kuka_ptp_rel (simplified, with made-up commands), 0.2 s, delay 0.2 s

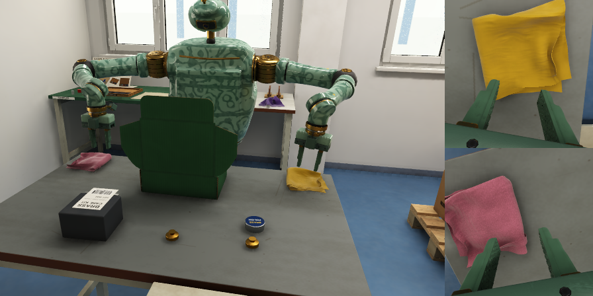R joints 85 75 -85 118 112 -100 74, 420 -359 868, 0 0 -100, 0 100 0, 48. L joints 83 78 -83 106 119 -97 40, 431 415 862, -5 -8 -100, 29 95 -9, 48. Torso joints 264. Base. Camera 1506 299 1296, -93 -16 -34, -18 98 2

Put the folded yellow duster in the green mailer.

R: PTP_REL {A1 0.00, A2 -0.03, A3 0.00, A4 -0.05, A5 0.00, A6 0.00, A7 -0.02}
L: PTP_REL {A1 0.60, A2 -0.95, A3 -0.69, A4 4.86, A5 -2.27, A6 -1.26, A7 13.97}
